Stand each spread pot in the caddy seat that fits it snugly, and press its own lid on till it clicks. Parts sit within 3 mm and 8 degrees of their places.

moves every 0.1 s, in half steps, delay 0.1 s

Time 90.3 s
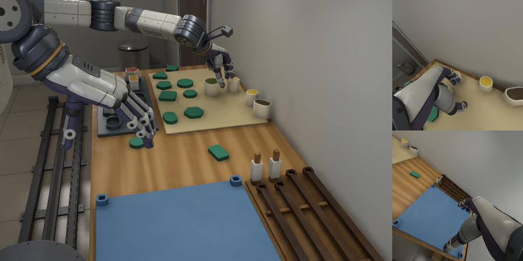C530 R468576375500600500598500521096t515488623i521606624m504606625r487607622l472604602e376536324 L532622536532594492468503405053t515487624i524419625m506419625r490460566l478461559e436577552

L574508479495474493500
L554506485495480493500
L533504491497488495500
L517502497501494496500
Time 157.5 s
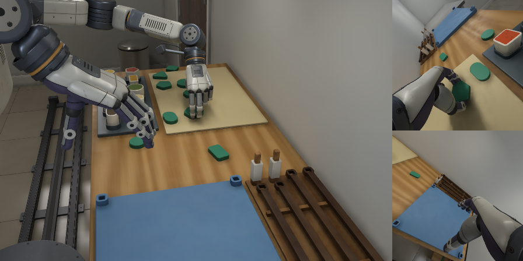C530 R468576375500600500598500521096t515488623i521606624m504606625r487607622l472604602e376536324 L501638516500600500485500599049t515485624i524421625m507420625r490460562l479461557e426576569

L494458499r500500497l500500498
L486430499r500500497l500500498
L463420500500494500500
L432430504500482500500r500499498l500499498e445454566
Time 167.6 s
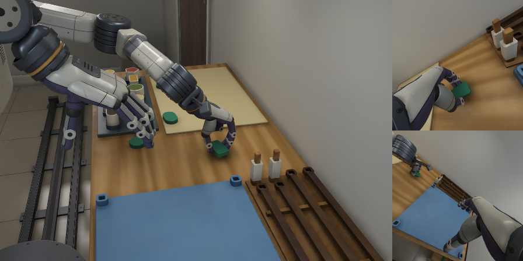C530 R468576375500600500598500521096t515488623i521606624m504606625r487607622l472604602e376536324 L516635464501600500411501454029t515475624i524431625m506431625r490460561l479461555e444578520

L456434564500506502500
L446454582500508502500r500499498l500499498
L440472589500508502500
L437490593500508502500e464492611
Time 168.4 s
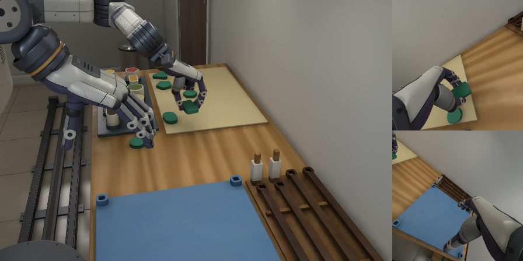C530 R468576375500600500598500521096t515488623i521606624m504606625r487607622l472604602e376536324 L496620493501600500408501462029t515475624i524431625m506431625r490459557l478459551e434571558

L437502595500508502500e425492594
L435500594500508502500e415492592
L435500594500508502500e408492585
L435500593500508500500e401486579
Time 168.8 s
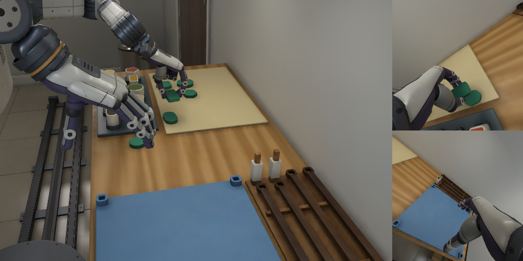C530 R468576375500600500598500521096t515488623i521606624m504606625r487607622l472604602e376536324 L481620514500600500405500468029t515475624i524431625m506431625r490458556l478458551e414570582

L435502594500508500500
L435500593500508500500
L437500593500506502500
L437500593500508502500
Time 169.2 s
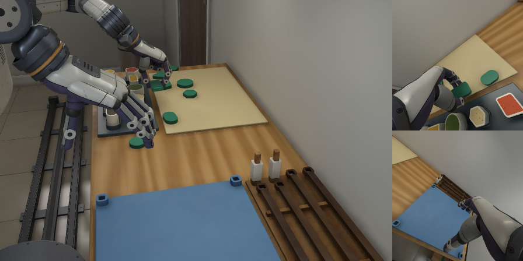C530 R468576375500600500598500521096t515488623i521606624m504606625r487607622l472604602e376536324 L468621532501600500404501473029t515475624i524431625m506431625r490458556l478458551e391567595

L437500593500508500500
L438504591502508500500
L441506586500508502500
L452508570500506502500
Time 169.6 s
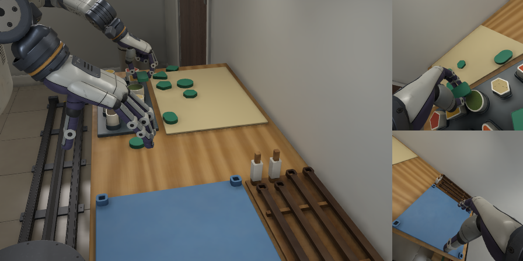C530 R468576375500600500598500521096t515488623i521606624m504606625r487607622l472604602e376536324 L455621551500600500402500478029t515475624i524431625m506431625r490458556l478458551e366564601

L467510548
L482514525
L494514511
hold
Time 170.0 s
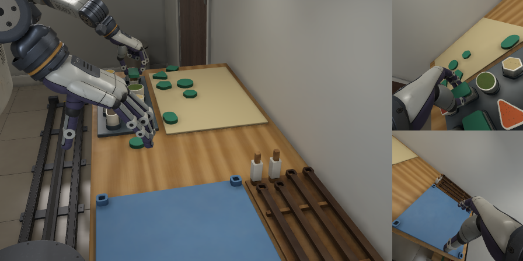C530 R468576375500600500598500521096t515488623i521606624m504606625r487607622l472604602e376536324 L449623559500600500402500480029t515475624i524431625m506431625r490458556l478458551e356563601

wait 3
L500500500
hold
hold
L498502498
L498506498498502498500
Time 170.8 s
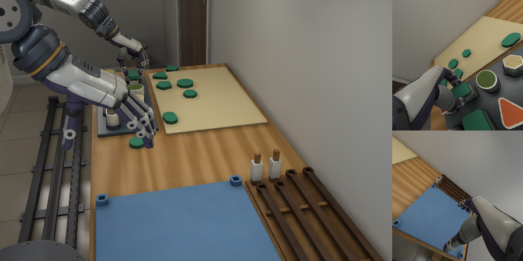C530 R468576375500600500598500521096t515488623i521606624m504606625r487607622l472604602e376536324 L449624559500600500402500480029t515475624i524431625m506431625r490458556l478458551e356563601

L500510498
L500512500
L500512500
L500514500
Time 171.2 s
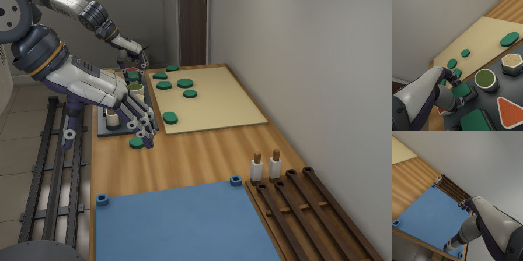C530 R468576375500600500598500521096t515488623i521606624m504606625r487607622l472604602e376536324 L449626559501600499402500481029t515475624i524431625m506431625r490458556l478458551e356563601

L500514500
L500514500
L500514500
L500516500m499520492r500499499
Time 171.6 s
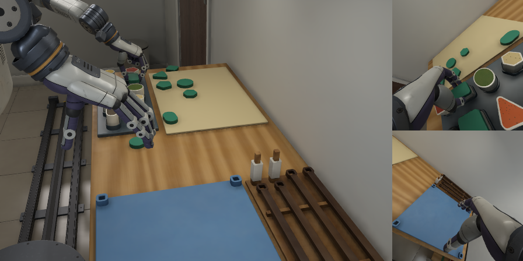C530 R468576375500600500598500521096t515488623i521606624m504606625r487607622l472604602e376536324 L449628559501600499402501481029t515475624i524431625m506431625r490458556l478458551e357563601

L500520500
L500522500
hold
L500520502
hold
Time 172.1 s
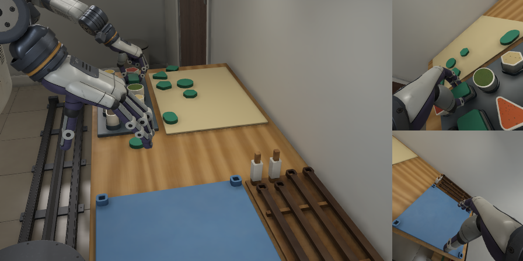C530 R468576375500600500598500521096t515488623i521606624m504606625r487607622l472604602e376536324 L449628559502600500402502481029t514476624i524432625m505432625r490457556l478458550e357564601

hold
L500512502
L500504502t504468489i498515496m500515495
L500504502t501489498i499505499m500506499
Lt500501500i500499500m500499500
Lt500503500i500497500m500497500
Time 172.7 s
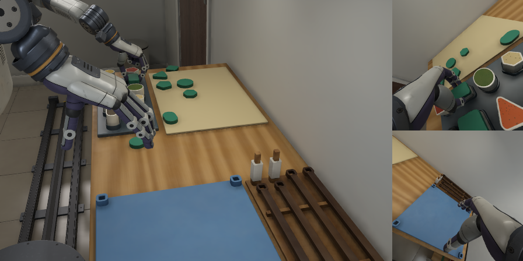C530 R468576375500600500598500521096t515488623i521606624m504606625r487607622l472604602e376536324 L449628559501600499402501481031t514477624i523431625m506431625r490457556l478458550e357564601

Lt500504500i500495500m500495500
Lt500507500i500492500m500493500r500502504l500502504
L500500500t500505500i500494500r500501503l500501503
Lt501502500i500499500m501498500r500502507l501502506
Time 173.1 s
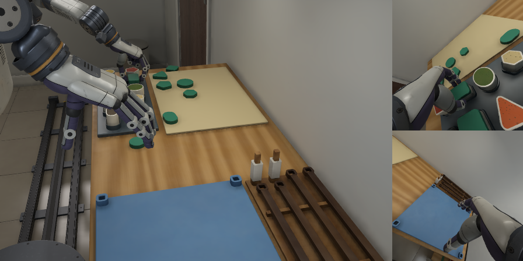C530 R468576375500600500598500521096t515488623i521606624m504606625r487607622l472604602e376536324 L449629559501600499402500481043t514482624i523424625m506425625r490459558l478459552e357564601

L500496500t501499500r500501504l501501503
L500486500l500500502
L502474500t500499500m500501500r500500502l500500502
L506462501r500500502
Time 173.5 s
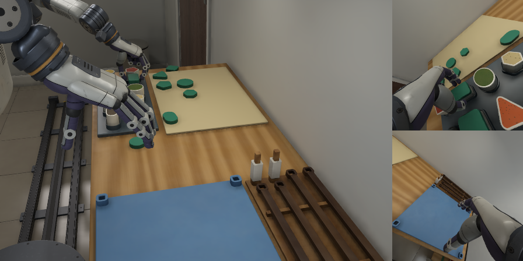C530 R468576375500600500598500521096t515488623i521606624m504606625r487607622l472604602e376536324 L449627559501600499402500481044t515482624i523424625m506424625r490460562l478460556e356563601

L512458503t500506500i500494500m500494500r500500502
L515468505500494500500t500511500i500489500m500489500r500500502l501500502
L517484506500486500500r500500502
L525494509500476500500
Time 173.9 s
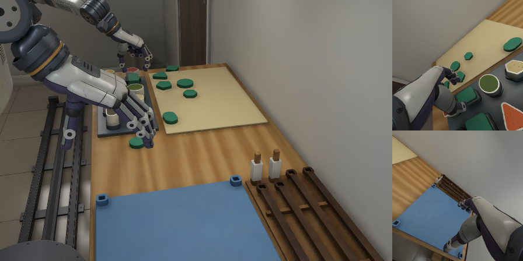C530 R468576375500600500598500521096t515488623i521606624m504606625r487607622l472604602e376536324 L451620560501600499402501478058t515490624i523416625m506416625r490460565l479461559e357563601

L534496511500468500500e553500499
L544502515502462500500
L552508517502460500500
L554522518500458502500
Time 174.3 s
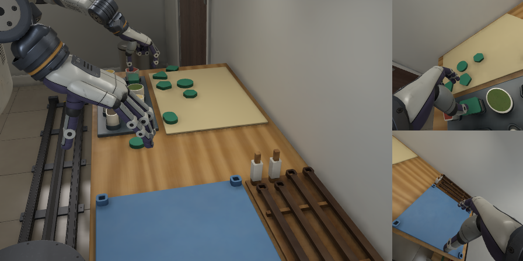C530 R468576375500600500598500521096t515488623i521606624m504606625r487607622l472604602e376536324 L460620563501600500411500454065t515493624i523413625m506414625r490460566l479461560e370564600

L553532520500458500500
L551542519502460500500
L548546516502462500500
L538544512502470500500
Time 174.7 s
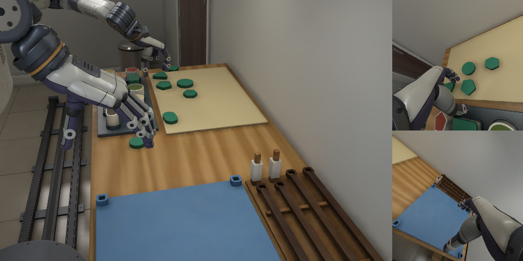C530 R468576375500600500598500521096t515488623i521606624m504606625r487607622l472604602e376536324 L469626566500600500425500434065t515493624i523413625m506413625r490460566l479461560e380567598

L529536510500476500500
L517524508500486500500
L509512504500492498500
L504506501
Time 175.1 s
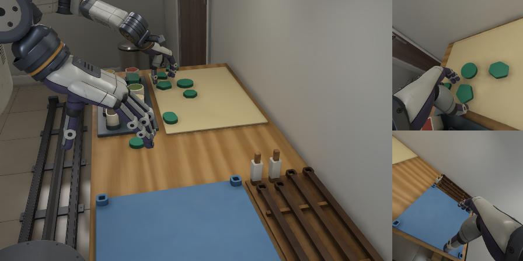C530 R468576375500600500598500521096t515488623i521606624m504606625r487607622l472604602e376536324 L474633568500600500436500423065t515493624i523413625m506413625r490460566l479461560e389570595

hold
hold
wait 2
L500506500
L500514500
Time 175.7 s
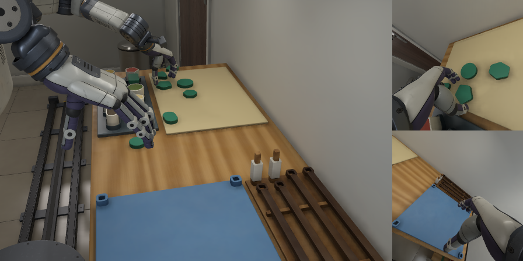C530 R468576375500600500598500521096t515488623i521606624m504606625r487607622l472604602e376536324 L475634568500600500436500423065t515493624i523413625m506413625r490460566l479461560e390571595

L500522500502498502500
L500522500t500495500i500505500m500505500
L500518498t500490500m500504500r500500499l500500499
L498512498t500496500m500504500r500501500l500501500
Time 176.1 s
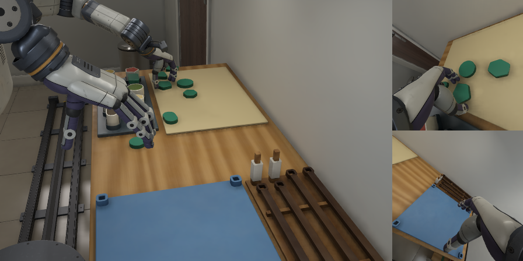C530 R468576375500600500598500521096t515488623i521606624m504606625r487607622l472604602e376536324 L475637568499600501437500422060t515491624i523416625m506416625r490460566l479461560e391572595

Lt500489499i500506500m500505499r500500499l500500499
L500502500t500502500i501500500m500501500r500500501l500500501
hold
Lt500505500
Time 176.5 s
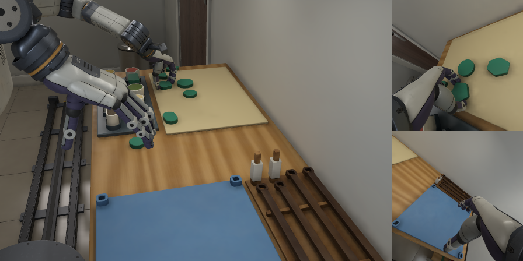C530 R468576375500600500598500521096t515488623i521606624m504606625r487607622l472604602e376536324 L474638568499600501437500422052t515486624i524419625m506419625r490460566l479461560e391573594

Lt500503500
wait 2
Lt500495500i500505500m500505500
hold
Lt500495500i500505500m500505500
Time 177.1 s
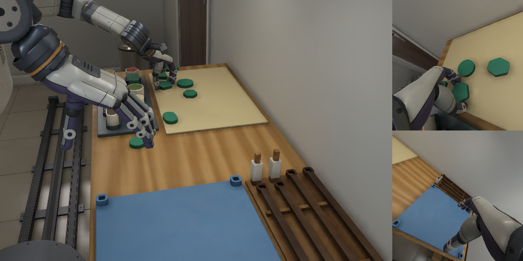C530 R468576375500600500598500521096t515488623i521606624m504606625r487607622l472604602e376536324 L474638568499600501437500422049t515486624i524422625m506422625r490460567l479461560e391573594

Lt500501500i500505500m500501500
Lt500493499i499503500m500503499r500500499l500500499
Lt502476496i498510499m500511497r500500497l500500497
Lt504460488i498516496m499518494l501500497
Lt504458486i498520495m499520493r500500497
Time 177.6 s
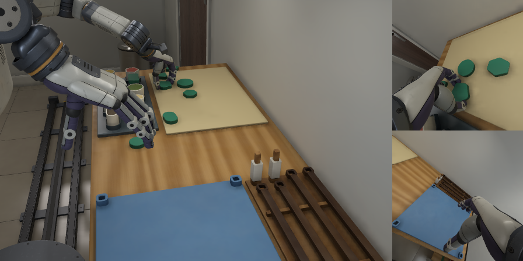C530 R468576375500600500598500521096t515488623i521606624m504606625r487607622l472604602e376536324 L474638568499600501437500422045t515483624i524423625m506424625r490460565l478461558e391573594

L500492500t504458486i498523495m500522493r500500497l501499497
L500480500t503460486r500500497
L498456500r500500497e495480505
L493428503t504458485r500500497l500500498e490468508
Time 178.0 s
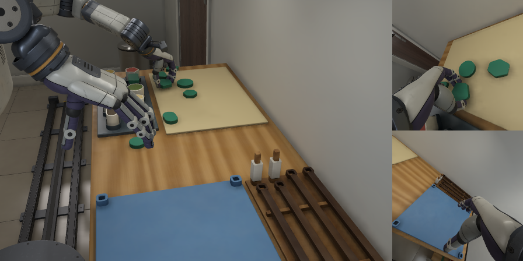C530 R468576375500600500598500521096t515488623i521606624m504606625r487607622l472604602e376536324 L474635568499600501437500422043t515483624i526425625m506425625r490460561l479460555e391572595

L484418507500508500500
L469434512500522500500r500499497l500500498
L454460517498534500500
L444482521498540500500
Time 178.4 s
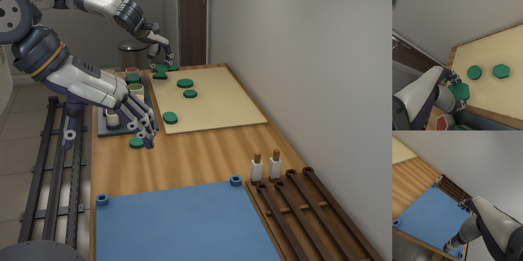C530 R468576375500600500598500521096t515488623i521606624m504606625r487607622l472604602e376536324 L469621570500600501428500431043t514482624i526425626m506424625r490459558l479460552e381566598

L440494522500542500500i496522494r500499499l500499499
L440500522500542500500
L440500522500540500500
L440500522498540500500t505458485r499499499l500499499
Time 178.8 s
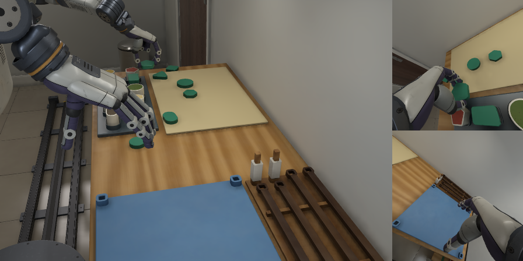C530 R468576375500600500598500521096t515488623i521606624m504606625r487607622l472604602e376536324 L458621574500600501413500451043t514482624i525425625m506424625r490458557l478459552e366563601

L444500521498538500500
L453502519498534500500
L466506513500526500500
L478510510500516502500
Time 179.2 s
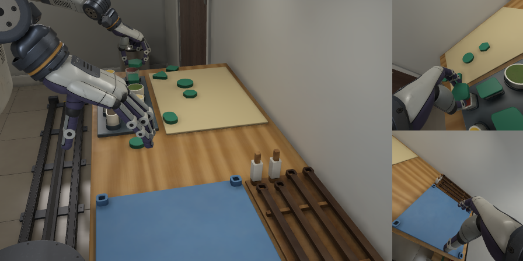C530 R468576375500600500598500521096t515488623i521606624m504606625r487607622l472604602e376536324 L447621578501600500403501476043t515482624i525425625m506424625r490458556l478458551e346560599

L485514505500508502500
L491514502
L496512501
hold
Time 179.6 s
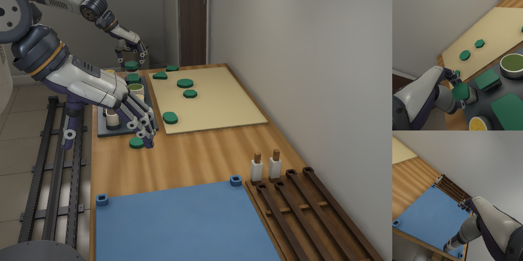C530 R468576375500600500598500521096t515488623i521606624m504606625r487607622l472604602e376536324 L445623578500600500402500480043t515482624i525425625m506424625r490458556l478458551e344559599

hold
hold
Lt506458485i496522494r500499500
hold
hold
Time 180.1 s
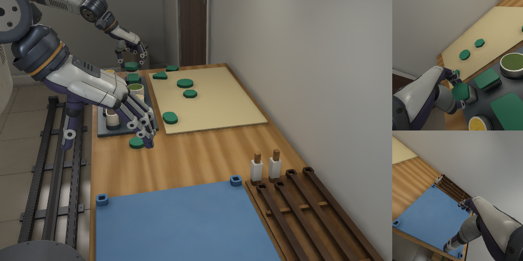C530 R468576375500600500598500521096t515488623i521606624m504606625r487607622l472604602e376536324 L445624578500600500402500480043t515483624i525425625m506425625r490457556l478458551e344559599

L502502498498498498500
L502506498497496497500
L500510498
L500512500498498500500
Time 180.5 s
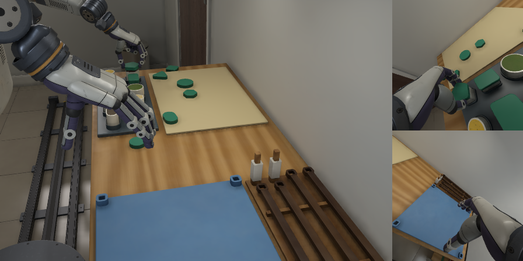C530 R468576375500600500598500521096t515488623i521606624m504606625r487607622l472604602e376536324 L446625578501600499402501478043t516483624i525425625m506425625r490457556l478458551e344560599

L500514500
L500516500
L500516500
L500518500
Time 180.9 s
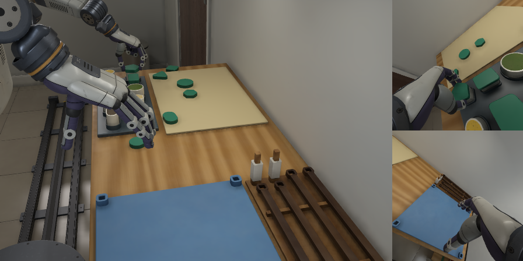C530 R468576375500600500598500521096t515488623i521606624m504606625r487607622l472604602e376536324 L446626578501600498403501478043t516483624i525425625m506425625r490457556l478458551e344560599

L500522500
L500526502
L500528502
L500530502
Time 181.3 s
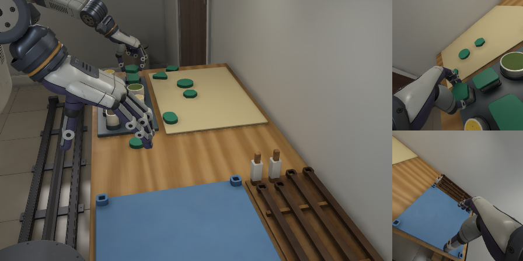C530 R468576375500600500598500521096t515488623i521606624m504606625r487607622l472604602e376536324 L446627578501600499403501478043t516483624i525425625m506425625r490457556l478458551e345560599

hold
hold
hold
hold
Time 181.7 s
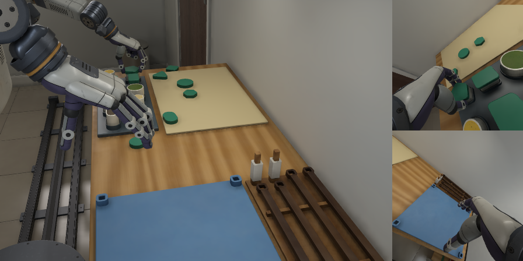C530 R468576375500600500598500521096t515488623i521606624m504606625r487607622l472604602e376536324 L446629578502600499403502478043t516484625i525426625m506426624r490457556l478458551e345560599

L498510500
L498504500t502466491i498515497m500515496
L500504500t500488498i499505499m500505499
Lt500501500i500499500m500499500
Lt500503500i500497500m500497500
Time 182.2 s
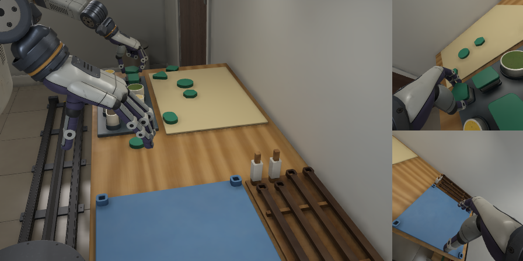C530 R468576375500600500598500521096t515488623i521606624m504606625r487607622l472604602e376536324 L446628578502600498403501478045t516485625i525425625m506425624r490457556l478458551e344560599

Lt500504500i500495500m500495500
Lt500507499i499491500m501491500r500502503l500502504
Lt500504500i499493501m501491501r500503504l500501503
Lt500501500i499498500m501497501r500500505l501502506
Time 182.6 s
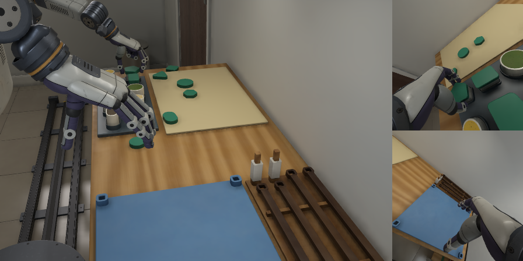C530 R468576375500600500598500521096t515488623i521606624m504606625r487607622l472604602e376536324 L446629578501600498403501478055t516489624i525420625m506420624r490458557l478459552e345560599

L500496500r500500503l501500503
L500486500t499498500r500500502l500500503
L504472499t499505500i500493500m500494500r500500502l500500502
L527458498t500507500i500491500m500492500r500500502
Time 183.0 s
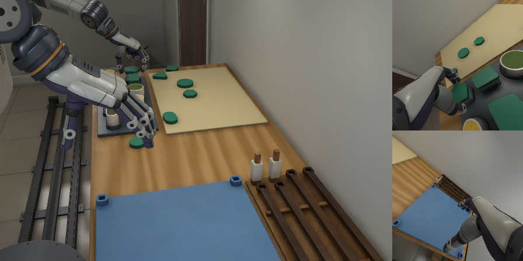C530 R468576375500600500598500521096t515488623i521606624m504606625r487607622l472604602e376536324 L446627578501600498403500478058t515490624i524418625m507416625r490459562l478460557e344560599

L557454492500502500500r500500502
L588468488502504500500t500503500r500500502l501500501
L610488485502506500500e613516508
L620510485502508500500r500500502
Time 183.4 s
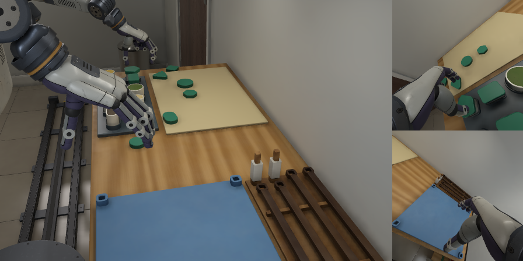C530 R468576375500600500598500521096t515488623i521606624m504606625r487607622l472604602e376536324 L455620577501600499402501479073t515497624i524409625m507409625r490459564l478460558e353561600

L620522483502508500500r500501501l500501501
L612540483502506500500r500501501
L603548485502504500500
L582550489
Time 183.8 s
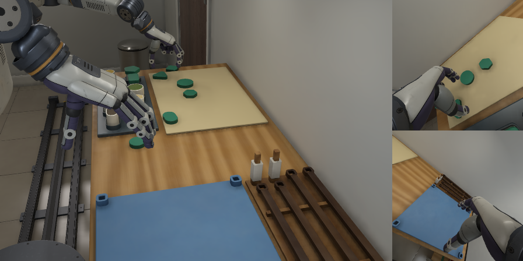C530 R468576375500600500598500521096t515488623i521606624m504606625r487607622l472604602e376536324 L479624574500600500401500484074t515497624i524409625m507409625r490460566l479461560e377565599

L559542492500502498500
L535530497500502498500
L518518500
Le509494498
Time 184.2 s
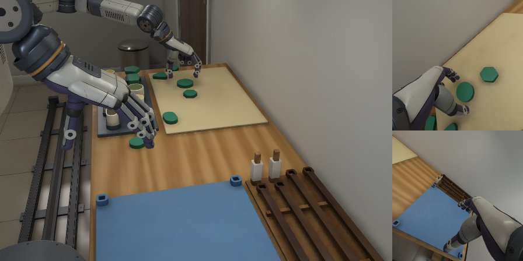C530 R468576375500600500598500521096t515488623i521606624m504606625r487607622l472604602e376536324 L492632572500600500401500485074t515497624i524409625m507409625r490460566l478461560e390570595

hold
hold
hold
L500500500
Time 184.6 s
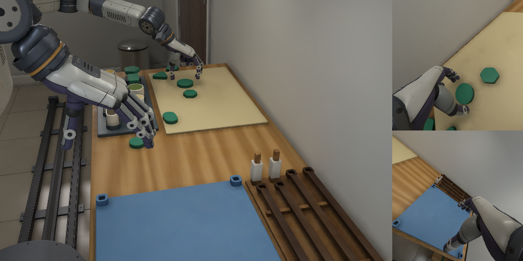C530 R468576375500600500598500521096t515488623i521606624m504606625r487607622l472604602e376536324 L493633572500600500401500486074t515497624i524409625m507409625r490460566l478461560e391569595

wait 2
L500508498
L500514498
L498522498
L498524500502502500500t500495500i500505500m500505500
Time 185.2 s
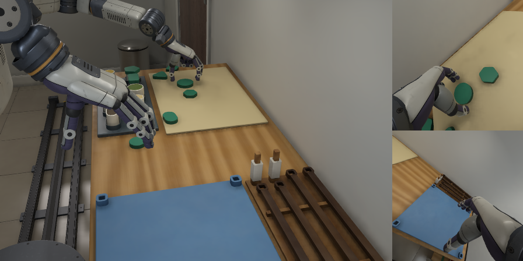C530 R468576375500600500598500521096t515488623i521606624m504606625r487607622l472604602e376536324 L493635572500600500401500485074t515497624i524409625m507409625r490460566l478461560e392569595

L498520500t500490501i500506501r500500499l501500499
L500512500t500496500i500504500r500499500l501500500
Lt501489499i499507500m499506499r500500499l500500499
Lt500503500i500499500m500501500r500500501l500500501
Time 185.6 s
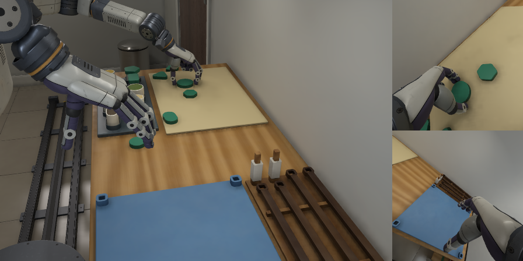C530 R468576375500600500598500521096t515488623i521606624m504606625r487607622l472604602e376536324 L493638572500600501401500486060t515489625i524415625m506415625r490460566l479461559e392571594

Lt500503500i500499500
Lt500505500i500497500
Li500499500m500499500
Ll500500499
hold
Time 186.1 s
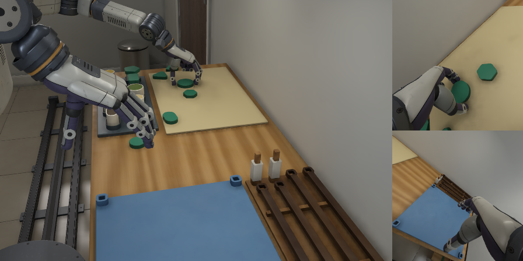C530 R468576375500600500598500521096t515488623i521606624m504606625r487607622l472604602e376536324 L493638572500600501401500486064t515493624i523414625m507414625r490460566l478461559e392571594

hold
Lt500495500i500505500m500505500
hold
Li500505500m500505500
Lt500496500i500505500m500505500
Lt500501500i500505500m500499500
Lt500493500i500503500m500503500r500500499
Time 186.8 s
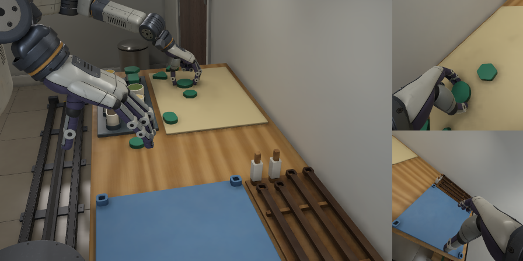C530 R468576375500600500598500521096t515488623i521606624m504606625r487607622l472604602e376536324 L493638572500600501401500486056t515490625i524420626m506419625r490460566l478461559e392571594

Lt501475496i499510498m500511497r500500497l501499498
Lt503459490i498517497m499519495
L500494500t504457487i498520496m499520494r500500497l501500497
L500480500t504457486i498523495m499523493r500500497l500500498
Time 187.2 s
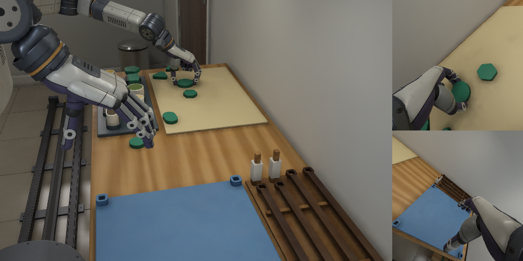C530 R468576375500600500598500521096t515488623i521606624m504606625r487607622l472604602e376536324 L493638572500600501401500486051t515486624i524420625m505420625r490460564l479460557e392571594

L493456494r500500497l500500498
L481432484r500500497l500500498
L464426470500504500500r500500497l501499498
L446438458500516500500
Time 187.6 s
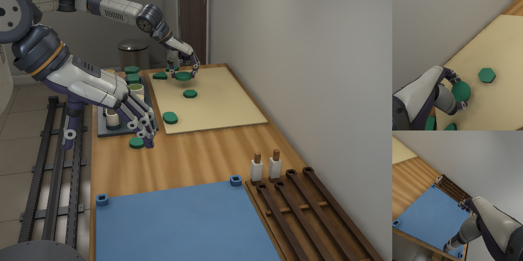C530 R468576375500600500598500521096t515488623i521606624m504606625r487607622l472604602e376536324 L489627569500600501401500487051t515486624i524420625m505420625r490460560l479460554e388567596

L428460446500526500500r500499497l500499498
L415476437498534500500
L408488431498536502500
L403496426500536502500m501522493r500499499l500499498
